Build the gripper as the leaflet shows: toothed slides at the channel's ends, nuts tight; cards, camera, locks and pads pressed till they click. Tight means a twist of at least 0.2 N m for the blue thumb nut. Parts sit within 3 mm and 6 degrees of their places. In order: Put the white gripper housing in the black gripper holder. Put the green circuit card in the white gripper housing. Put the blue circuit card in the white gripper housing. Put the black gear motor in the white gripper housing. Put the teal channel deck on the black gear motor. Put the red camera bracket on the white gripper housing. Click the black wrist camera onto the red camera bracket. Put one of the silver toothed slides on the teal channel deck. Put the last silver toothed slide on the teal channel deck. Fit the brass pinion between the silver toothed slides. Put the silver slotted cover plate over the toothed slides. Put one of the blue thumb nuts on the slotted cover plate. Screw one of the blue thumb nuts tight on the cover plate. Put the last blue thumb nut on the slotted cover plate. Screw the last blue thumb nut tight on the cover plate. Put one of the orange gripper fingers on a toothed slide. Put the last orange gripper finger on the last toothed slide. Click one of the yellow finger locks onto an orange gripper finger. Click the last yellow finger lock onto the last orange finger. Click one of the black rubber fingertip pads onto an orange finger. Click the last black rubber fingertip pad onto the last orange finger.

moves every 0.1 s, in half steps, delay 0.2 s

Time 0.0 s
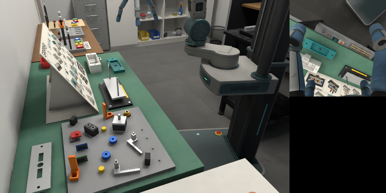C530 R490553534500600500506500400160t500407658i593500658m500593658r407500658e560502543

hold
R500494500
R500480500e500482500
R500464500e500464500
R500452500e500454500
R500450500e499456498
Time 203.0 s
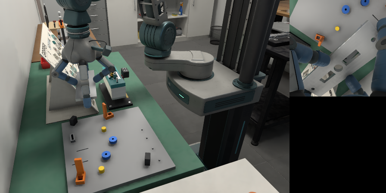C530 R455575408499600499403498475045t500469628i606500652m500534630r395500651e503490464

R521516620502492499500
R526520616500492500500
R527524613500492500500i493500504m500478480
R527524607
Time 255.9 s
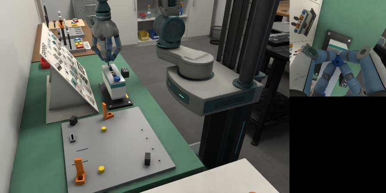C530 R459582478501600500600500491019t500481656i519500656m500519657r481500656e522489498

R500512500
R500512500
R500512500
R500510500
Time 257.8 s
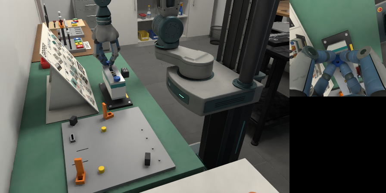C530 R459586478500600500555500416018t500481656i519500656m500518657r481500656e521489496

R500500500502614499500i475499485r525499486
R500500500500614500500
R500500500500616500500
R500500500500616500500e500500494
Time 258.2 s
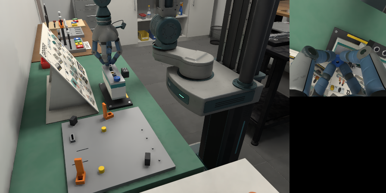C530 R459586478500600500475500403018t500481656i519500656m500518657r482500656e522489494

R500500500502614499500
R500500500500614500500
R500500500500614500500
R500500500500614500500i475499485r525499485
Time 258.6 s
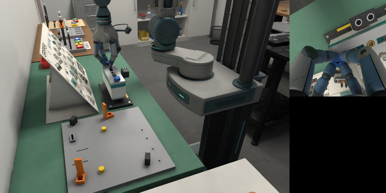C530 R459586478500600500411500453018t500481656i519500656m500518657r482500656e522489492

R500500500499614498500
R500500500500616500500
R500500500500616500500e503502484
R499500498500614500500
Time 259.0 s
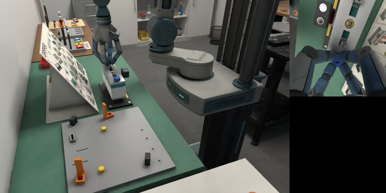C530 R459586478501600500406501534018t500481656i519500656m500518657r482500656e523489487

R499500498500614500500
R499500498502614499500
R499500498502614499500i475499485r525499485
R499500498500614500500i475499485r525499485
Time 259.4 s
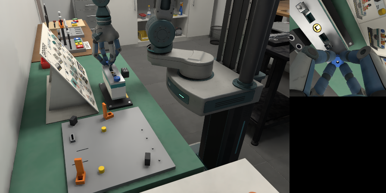C530 R459586478501600500462500593018t500481656i518500656m500518657r482500656e524489483

R499500498501614502500i475499485r525499485e505502477
R499500498500614500500i475499485r525499485
R499500498500612500500i475499485r525499485
R499500498502578499500i475499485r525499485
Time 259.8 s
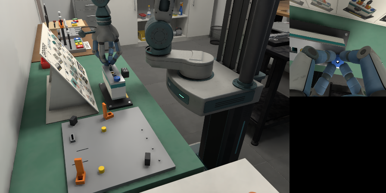C530 R459586478500600500533500594018t500481656i519500656m500518657r482500656e524490479

R499500498502532499500i475499485r525499485
R499500498500506500500i475499485r525499485
Ri475499485r525499485
Ri475499485r525499485
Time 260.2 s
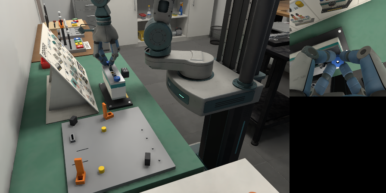C530 R459586478501600500572499570018t500481656i519500656m500518657r482500656e524490474

R499498498t500509496i484499492m500483491r516499492
R499492498t500502499i497500499m500497499r503500499
R499486498500482500500t500498500i502500500m500502500r498500500
R500482500501436502500t500497500i503500500m500503500r497500500
R500482500500396500500i502500499e509500533
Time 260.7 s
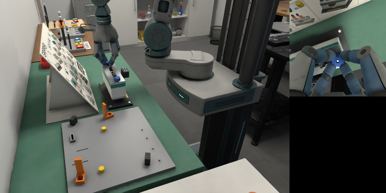C530 R459585478501600500569500573021t500480656i521500657m500521658r480500657e524490474

R501492502500380500500t500498500i502500500m500503500r497500500e503498539
R498498501497380499500t500498500i502500500m500503500r497500500e498498537
R500500500497380499500t500498501i502500501
R500500500500378500500t500498501i502500501r498500501
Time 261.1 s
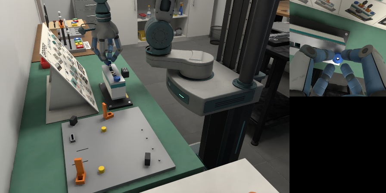C530 R459582478500600500495500600027t500477656i523500657m500523657r477500657e525490481

R500500500500378500500
R500500500498380501500m500501500
R500500500498380501500i501500500
R501500502500378500500
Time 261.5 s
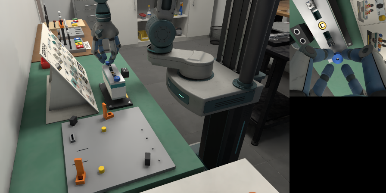C530 R459582478500600500420500560030t500476657i524500657m500524657r475500658e525490487

R500500500500378500500
R500500500500380500500
R500500500500380500500
R500500500500380500500
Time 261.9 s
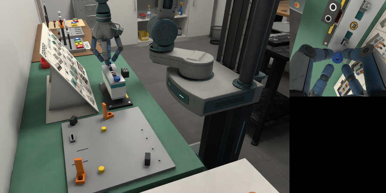C530 R459582478500600500403500476030t500476657i525500657m500525657r475500658e524489491

R500500500500378500500
R500500500500378500500
R500500500500380500500
R500500500500380500500
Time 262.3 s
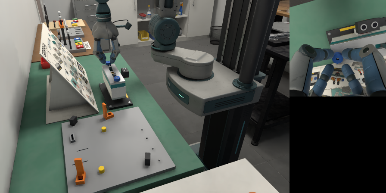C530 R459582478500600500457500410030t500476657i525500657m500525657r475500658e524489494

R500500500500378500500
R500502500500378500500
R500506500500380500500
R500512500500380500500t500504500i495500500m500496500r505500500
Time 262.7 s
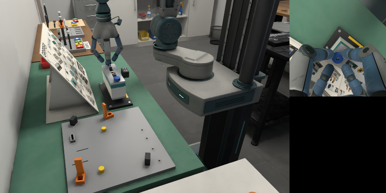C530 R459583478500600500542500409030t500476657i525500657m500525657r475500658e523489496

R500516500500378500500
R500514500500416500500t500505500i495500500m500496500r506500500
R500506500500506500500t500500501i498500500m500496500r502500500
R502502499500584500500t500502499i497500498m500498499r504500498
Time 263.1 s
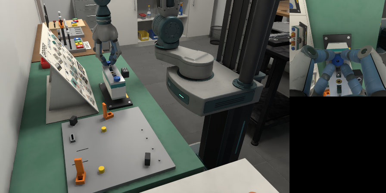C530 R459585478501600500594500466024t500479658i521500658m500522657r479500658e521489496

R502502499500618500500t500509495i486500493m500487494r514500493e500498500
R500502500500622500500t500516492i476500487m500478488r524500487
R500500500500622500500t500518490i472500483m500474484r528500483
R499500498500622500500i473500485m500475485
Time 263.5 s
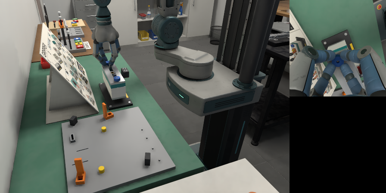C530 R459586478500600500558500418020t500480657i520500657m500520657r481500657e521489496

R500500500500622500500
R500500500500620500500i474500484
R499500498502620499500
R499500498502622499500
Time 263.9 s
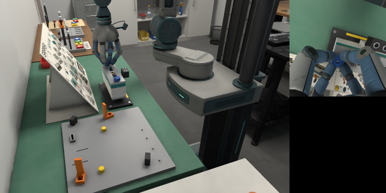C530 R459586478500600500473500404018t500481656i519500657m500519656r481500657e522489494

R499500498500622500500e501502491
R500500500500622500500
R500500500500620500500
R499500498500622500500
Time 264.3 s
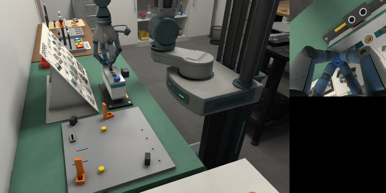C530 R459586478500600500409500459018t500481656i519500657m500519656r481500657e522489492

R499498498500622500500
R499500498500620500500
R499500498500620500500
R500500500500622500500e504500482
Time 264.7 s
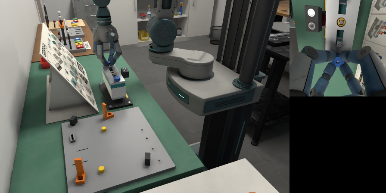C530 R459586478500600500416500554018t500481656i519500656m500519656r481500657e523489487

R500500500500622500500
R500500500500620500500
R499500498502622499500
R499500498502622499500
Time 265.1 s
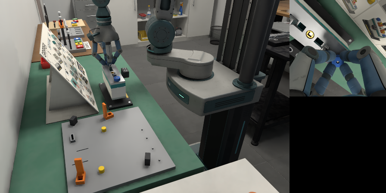C530 R459586478500600500477500597018t500481656i519500656m500519656r481500657e524489484

R500500500500620500500e503502471
R500498500500602500500
R500498500500558500500
hold
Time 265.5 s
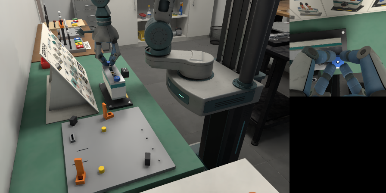C530 R459586478501600499566500575018t500481656i519500656m500519656r481500657e524490476

hold
hold
hold
hold
hold
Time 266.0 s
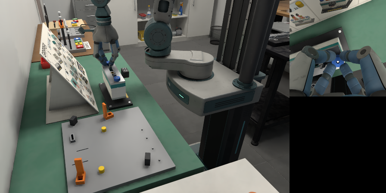C530 R459586478501600500571500570018t500482656i519500656m500519656r481500657e524490475

hold
R500492500t500510495i484500492m500485492r517500491
R500486500500492500500t500502499i497500499m500497499r503500499
R500480500501452502500t500498500i502500500m500502500r498500500
R500476500501408502500t500497500i503500500m500503500r497500500
R502486499500384500500i503500500e504498537
R500498500499378498500t500497500i504500500r496500500e497498539
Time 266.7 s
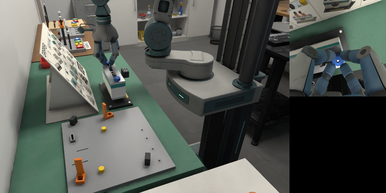C530 R459583478500600500554500584020t500481656i520500657m500520656r480500657e526490477

R500502500499378498500t500497501i503500500m500502501r497500500
R500500500500380500500m500502501
R500500500498380501500
R500500500497378499500r499500500
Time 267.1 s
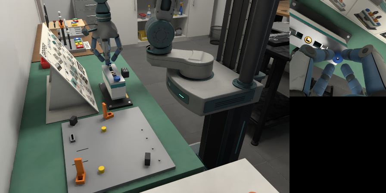C530 R459582478500600500469500595028t500476657i524500657m500523657r476500657e525490484

R500500500499378498500m500501500
R500500500500378500500
R500500500500380500500
R500500500500380500500
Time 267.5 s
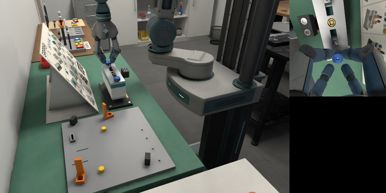C530 R459582478501600500412501547029t500476657i525500657m500524657r475500657e524489488

R500500500500378500500t500499500
R500500500498378501500
R500500500498380501500
R500500500500380500500
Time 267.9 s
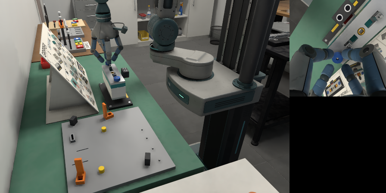C530 R459582478500600500413500451030t500475657i525500657m500525657r475500657e524489492

R500500500500378500500
R500500500500378500500
R500500500500378500500
R500500500500380500500
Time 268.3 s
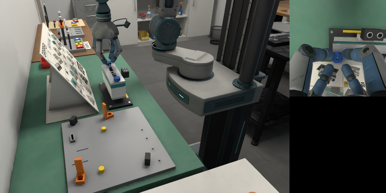C530 R459582478500600500482500402031t500475657i525500657m500525657r475500657e523489495

R500506500500380500500
R500512500500378500500t500504500i496500500m500495500r505500500
R500514500498378501500
R500514500498396501500t500504500m500495500
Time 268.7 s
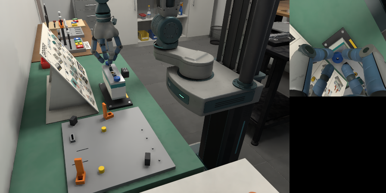C530 R459583478501600500564500424031t500475657i524500657m500525657r475500657e522489496

R500508500501478502500t500505500i496500500m500495500r505500500
R500504500501566502500t500501500i500500501m500499500r501500500
R500502500500612500500t500506497i489500495m500488494r511500495e500500500
R500500500500622500500t500512492i479500488m500478487r520500488
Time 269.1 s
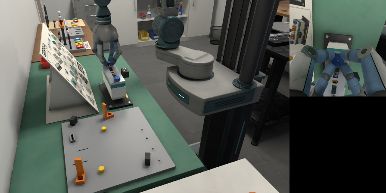C530 R459585478500600500593500463022t500479658i521500657m500520658r480500658e521489496

R500500500500622500500t500517490i473500483m500473483r526500484
R500498500500622500500i474500484
R500498500500622500500
R502498499500622500500
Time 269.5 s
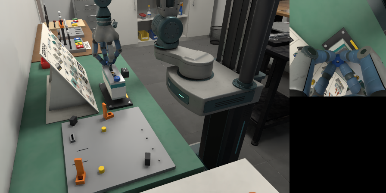C530 R459586478500600500524500403018t500481656i519500656m500518657r482500656e522489495

R502498499499622498500t500515492
R502498499499622498500
R502498499501622497500e499500492
R502498499502622499500
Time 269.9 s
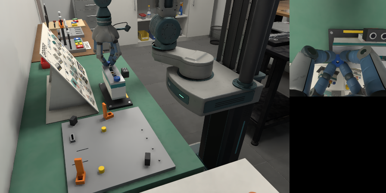C530 R459586478500600499440500420018t500481656i519500656m500518657r482500656e522489493

R502498499500622500500
R501498497500622500500
R501498497500620500500
R501498497500620500500
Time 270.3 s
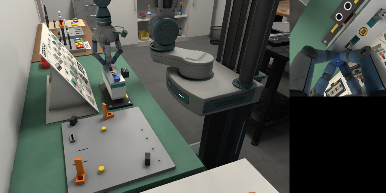C530 R459586478500600500401500485018t500481656i519500656m500518657r482500656e522489491

R501498497500622500500
R499498498500622500500e502500482
R499498498500622500500
R499498498500622500500
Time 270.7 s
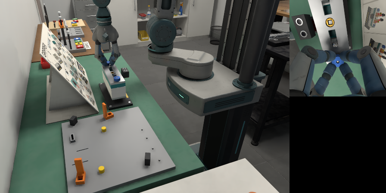C530 R459586478500600500434500575018t500481656i519500656m500518657r482500656e523489486

R499498498500622500500
R499498498500620500500
R499498498500620500500
R499498498500614500500e502502474
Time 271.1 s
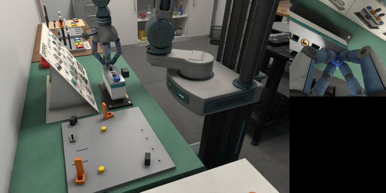C530 R459586478501600500516500599018t500481656i519500656m500518657r482500656e524490479

R499498498502574499500
hold
R499498498501504502500
hold
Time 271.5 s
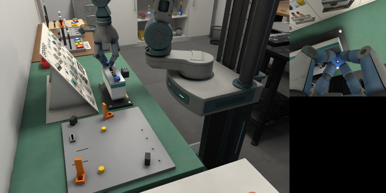C530 R459586478501600500573499569018t500481656i519500656m500518657r482500656e524490476

hold
R497492499t500508496i486500493m500486493r513500493
R497486499500490500500t500499500i499500500m500500501r499500500
R498480501500450500500t500498500i502500500m500502500r498500500
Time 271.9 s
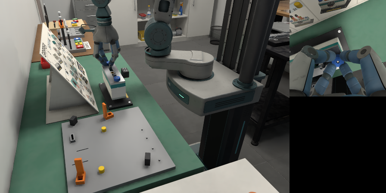C530 R459586478500600500573500568018t500481656i519500656m500518657r482500656e524490476

R500476500500404500500t500497500i502500499m500502499r498500500
R500488500500382500500t500499500r498500500
R500498500498378501500t500498501i503500501m500504500r496500501
R500500500497378499500t500498501i503500501e496498537
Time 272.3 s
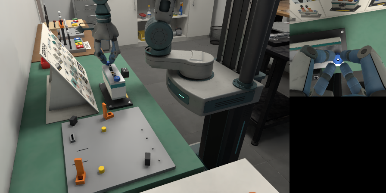C530 R459583478500600500535500594023t500479656i521500656m500520657r480500657e526490479

R500500500500378500500t500497501m500503501r497500501
R501500502500378500500
R500500500500378500500r498500500
R500500500500378500500i501500500m500501500
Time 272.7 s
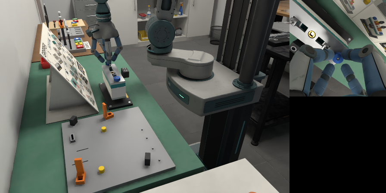C530 R459583478500600500460500591028t500477657i524500657m500524657r477500657e525490485

R500500500499378498500
R500500500499378498500
R500500500500378500500
R500500500498378501500
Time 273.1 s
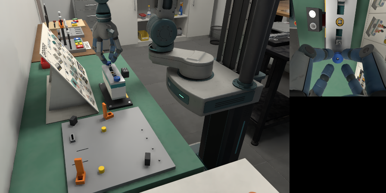C530 R459583478500600500401500515030t500475657i525500657m500525657r475500657e524489490

R500500500498378501500
R500500500500378500500
R500500500500378500500
R500500500500378500500
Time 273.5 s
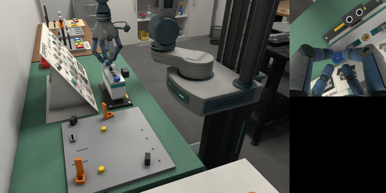C530 R459583478500600500426500433030t500475657i525500657m500525657r475500657e523489493

R500500500500378500500
R500500500500378500500
R500500500500378500500
R500506500500378500500
